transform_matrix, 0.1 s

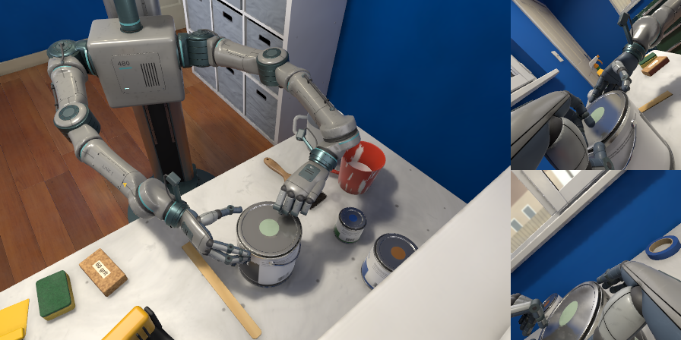R 738 223 159, -1 98 -22, 100 0 -6, 93, tips 15 -10 122, 21 103 119, 4 105 123, -13 105 119, -28 102 98. L 705 334 159, 23 -28 -93, -58 73 -36, 11, tips 18 -27 104, 18 -68 105, 6 -37 87, -8 -31 78, -19 -32 71. Camera 1125 161 815, -64 15 -75, 20 98 2
right matrix: 0.057 0.998 -0.010 0.738 0.221 -0.003 0.975 0.223 0.974 -0.057 -0.221 0.159; gripper: 0.093; thumb: 0.015 -0.010 0.122; index: 0.021 0.103 0.119; middle: 0.004 0.105 0.123; ring: -0.013 0.105 0.119; little: -0.028 0.102 0.098
left matrix: -0.783 -0.580 0.226 0.705 -0.622 0.732 -0.276 0.334 -0.006 -0.357 -0.934 0.159; gripper: 0.011; thumb: 0.018 -0.027 0.104; index: 0.018 -0.068 0.105; middle: 0.006 -0.037 0.087; ring: -0.008 -0.031 0.078; little: -0.019 -0.032 0.071

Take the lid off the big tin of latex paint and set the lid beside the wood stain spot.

right matrix: 0.057 0.998 -0.010 0.738 0.221 -0.003 0.975 0.224 0.974 -0.058 -0.221 0.159
left matrix: -0.783 -0.579 0.227 0.708 -0.622 0.733 -0.277 0.330 -0.006 -0.358 -0.934 0.159; thumb: 0.017 -0.027 0.104; index: 0.017 -0.068 0.106; ring: -0.009 -0.031 0.078; little: -0.018 -0.032 0.071
